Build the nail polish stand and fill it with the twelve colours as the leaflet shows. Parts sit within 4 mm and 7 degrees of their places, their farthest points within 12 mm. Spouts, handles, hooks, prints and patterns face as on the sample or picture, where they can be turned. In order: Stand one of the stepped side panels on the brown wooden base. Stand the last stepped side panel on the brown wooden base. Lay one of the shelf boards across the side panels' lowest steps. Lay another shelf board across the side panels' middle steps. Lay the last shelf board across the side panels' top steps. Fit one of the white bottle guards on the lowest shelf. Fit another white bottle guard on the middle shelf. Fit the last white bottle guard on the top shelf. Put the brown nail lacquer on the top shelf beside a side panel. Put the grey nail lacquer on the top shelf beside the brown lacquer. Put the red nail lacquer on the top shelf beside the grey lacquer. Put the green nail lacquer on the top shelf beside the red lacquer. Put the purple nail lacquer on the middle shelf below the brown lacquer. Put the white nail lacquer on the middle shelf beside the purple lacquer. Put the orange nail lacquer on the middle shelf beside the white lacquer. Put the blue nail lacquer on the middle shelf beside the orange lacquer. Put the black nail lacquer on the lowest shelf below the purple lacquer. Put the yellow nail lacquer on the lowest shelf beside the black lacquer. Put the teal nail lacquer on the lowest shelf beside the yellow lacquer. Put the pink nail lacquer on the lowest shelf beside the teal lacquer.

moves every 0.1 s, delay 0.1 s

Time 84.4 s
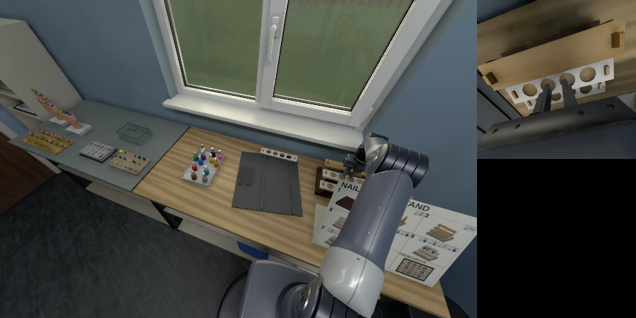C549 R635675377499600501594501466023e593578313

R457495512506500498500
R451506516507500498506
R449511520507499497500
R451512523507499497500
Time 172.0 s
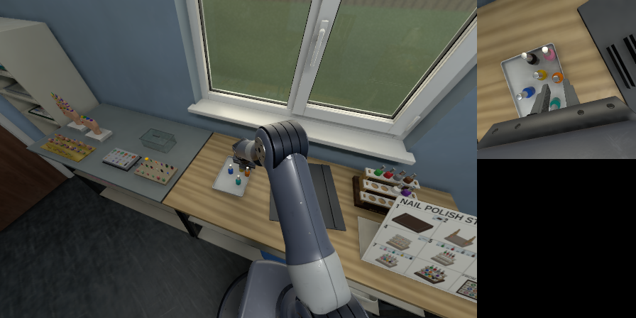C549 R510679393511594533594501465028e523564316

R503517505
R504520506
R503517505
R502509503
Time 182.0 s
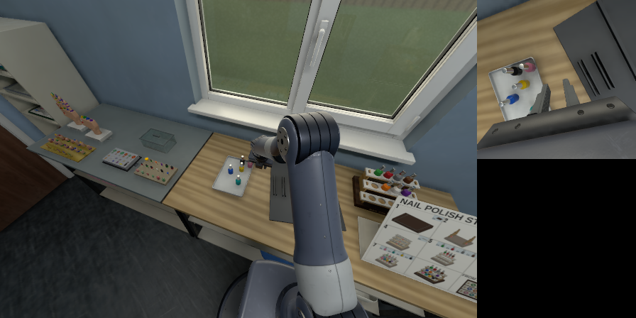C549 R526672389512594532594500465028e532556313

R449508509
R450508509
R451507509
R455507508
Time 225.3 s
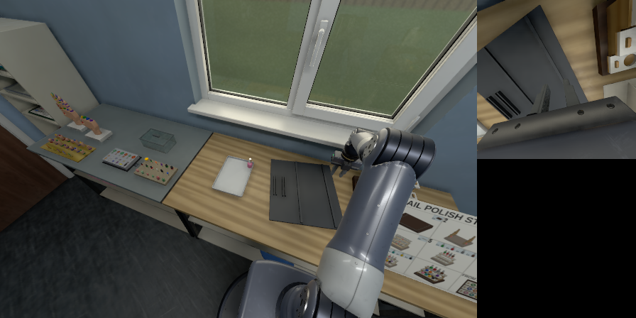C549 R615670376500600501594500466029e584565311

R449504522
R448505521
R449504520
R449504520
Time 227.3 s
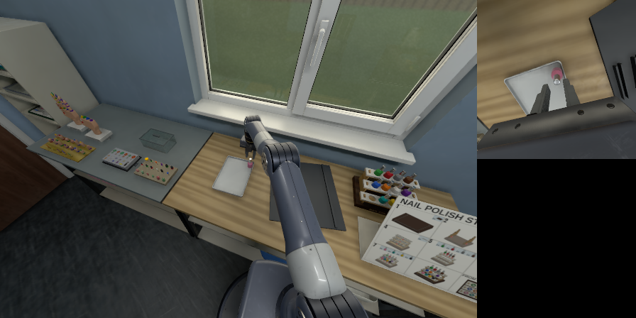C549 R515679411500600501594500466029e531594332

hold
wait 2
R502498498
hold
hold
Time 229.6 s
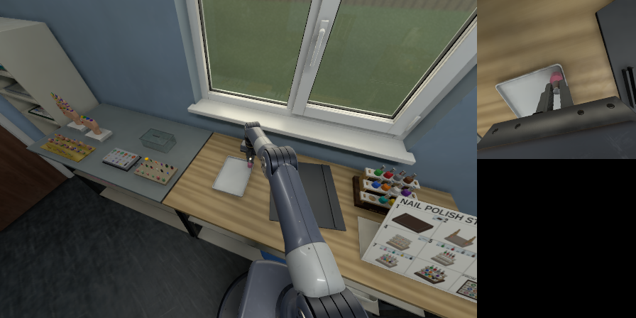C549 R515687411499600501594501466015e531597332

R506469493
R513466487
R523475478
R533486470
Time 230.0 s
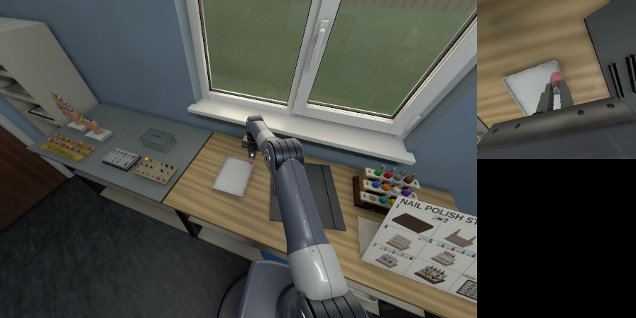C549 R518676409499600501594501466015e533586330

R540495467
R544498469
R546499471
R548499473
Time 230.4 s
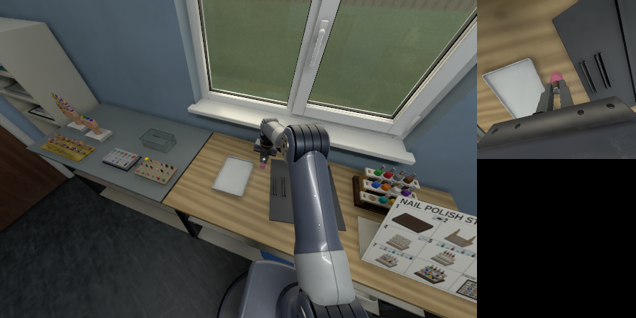C549 R534673396499600501594501466015e541569323

R549499475
R550499476
R550498478
R551498479
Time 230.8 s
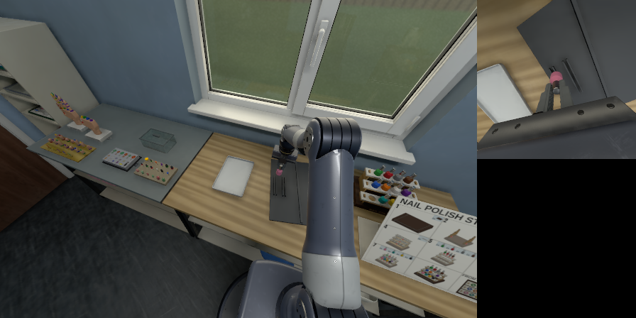C549 R558673385499600501594501466015e555561317

R551499479
R551499481
R550499482
R551499482
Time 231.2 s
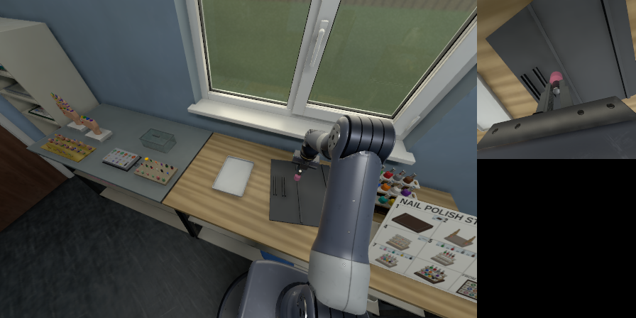C549 R578673378499600501594501466015e564559314

R551499483
R551499483
R552499483
R551499484
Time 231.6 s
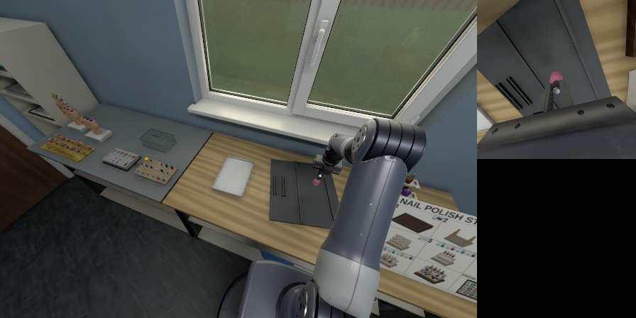C549 R603673370499600501594501466015e578560310

R552499484
R552499484
R552499484
R551499484
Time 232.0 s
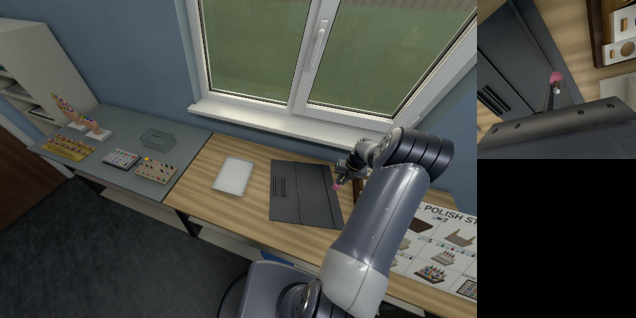C549 R623673365499600501594501466015e587562307

R550500484
R551499484
R549499485
R545499486
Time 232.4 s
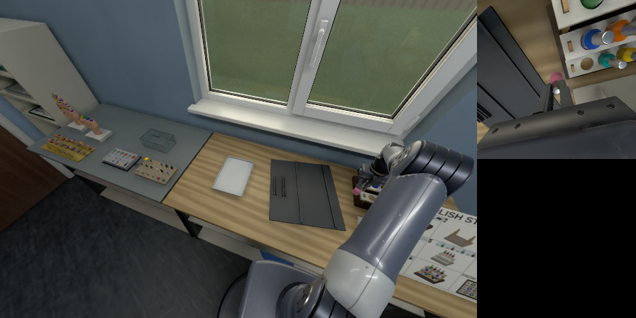C549 R645673359499600501594501466015e599569303

R535499489
R524499492
R511499496500500499500
hold
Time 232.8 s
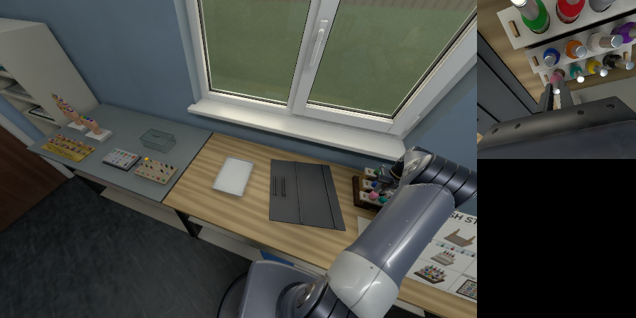C549 R662673354499600502594501466015e607576301

hold
hold
hold
R498499500
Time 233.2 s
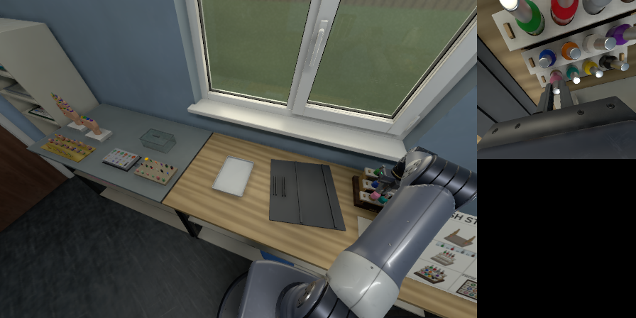C549 R662673354500600501594501466015e607576301

hold
R498499500
hold
R499499499
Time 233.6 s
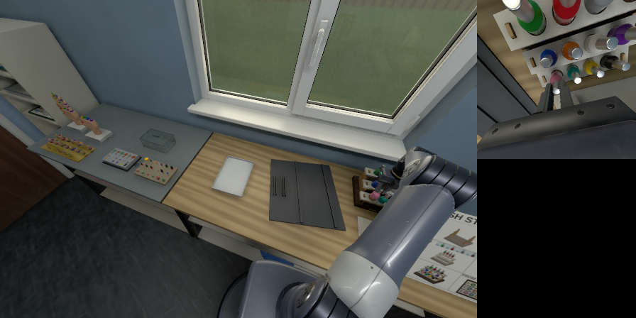C549 R662673354500600501594501466015e607576301

hold
R500502499
R500508499
R500512498499500499500
R500511499
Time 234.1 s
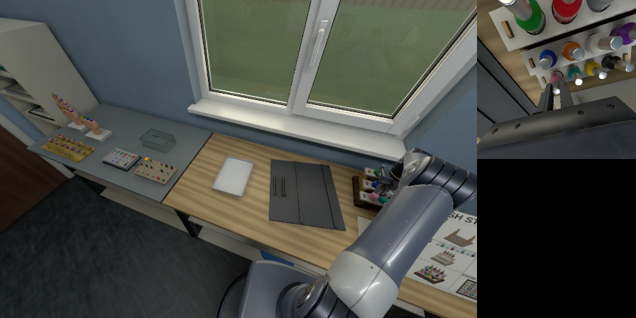C549 R662675354500600501594501466015e607577301

R499507500
hold
R499501499500500500514
hold
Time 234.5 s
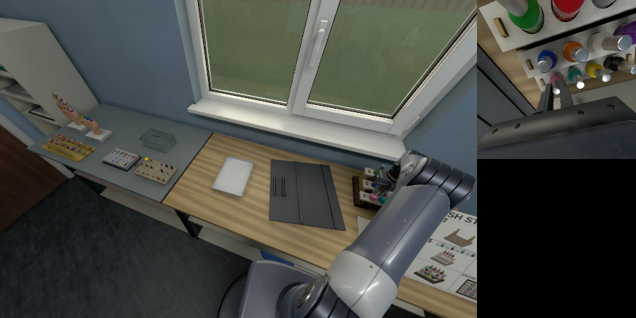C549 R662678354501600500594500466015e608579302

hold
hold
R500493499
R500484499
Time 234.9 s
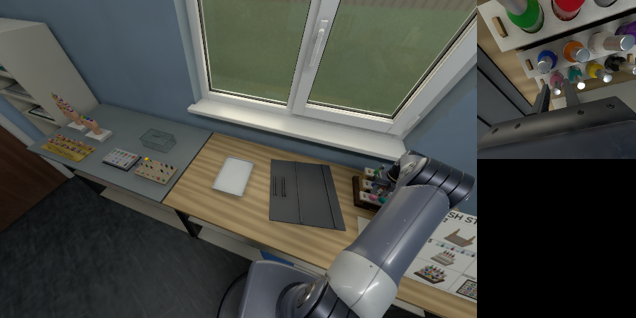C549 R662678354500600500594500466029e607579302

R496472498
R489461497
R481455497
R474456496
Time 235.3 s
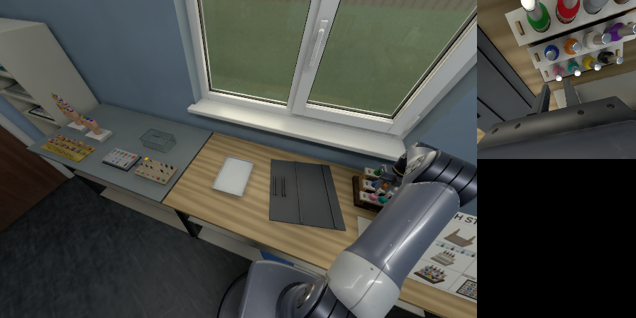C549 R659665353501600500594500466029e604572300

R470458495500500500537
R469462494
R472469494
R479479496
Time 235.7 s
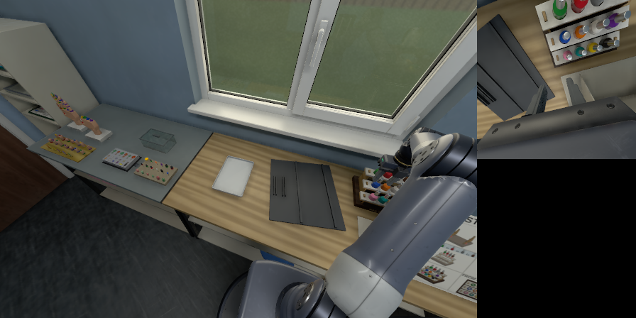C549 R646648352501600501594499466046e594556295

R488487497
R495495499
hold
hold
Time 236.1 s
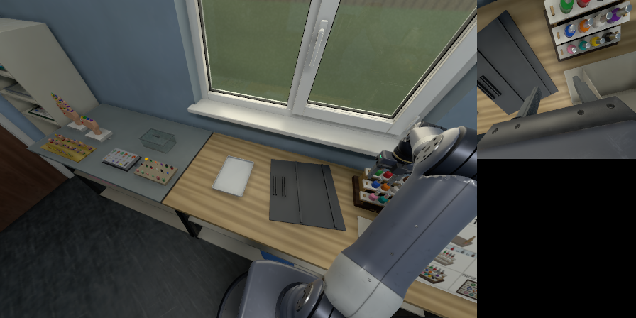C549 R642643351501600500594499466066e590550292

R500499499
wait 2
R500499498
hold
R500499499
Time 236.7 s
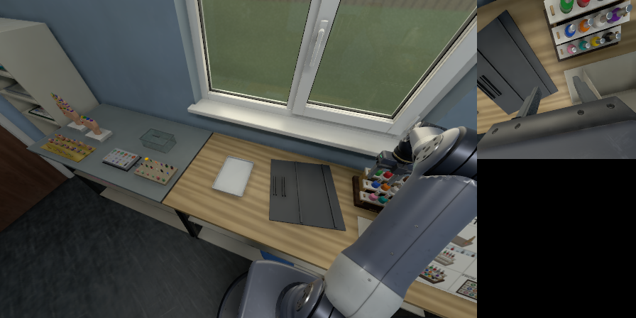C549 R642643351501600500594500466066e590550292

hold
hold
hold
hold
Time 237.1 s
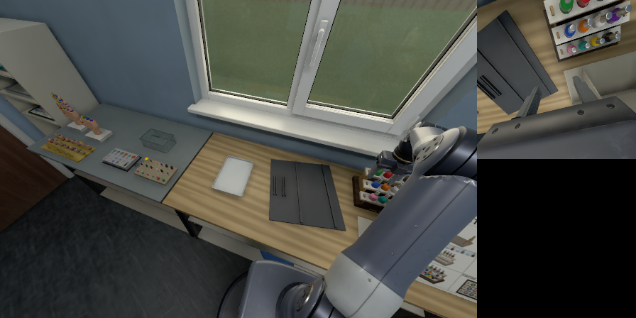C549 R642643351501600500594500466066e590550292

hold
hold
hold
hold
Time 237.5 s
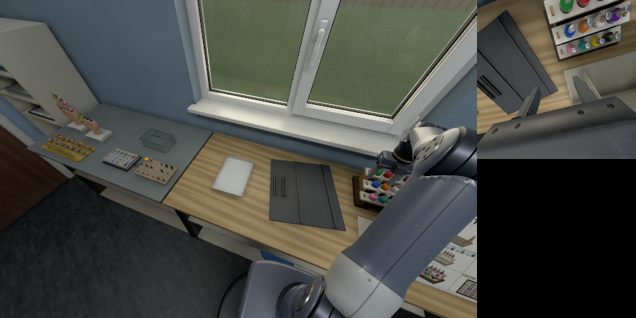C549 R642643351501600500594500466066e590550292

done
